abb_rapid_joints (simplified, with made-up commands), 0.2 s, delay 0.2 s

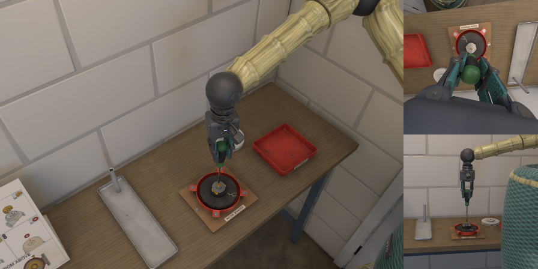R joints 125 35 62 109 116 76 -66, 678 -83 254, -1 0 -100, 76 65 -1, 27. Torso joints 698. Base. Camera 463 503 1042, 28 -59 -76, -91 -42 0
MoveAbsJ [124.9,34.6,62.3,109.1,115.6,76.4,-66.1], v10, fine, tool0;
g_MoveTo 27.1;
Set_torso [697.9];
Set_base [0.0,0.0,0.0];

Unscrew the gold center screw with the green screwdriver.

MoveAbsJ [130.2,32.0,55.4,109.2,119.9,71.3,-18.8], v150, fine, tool0;
g_MoveTo 17.5;
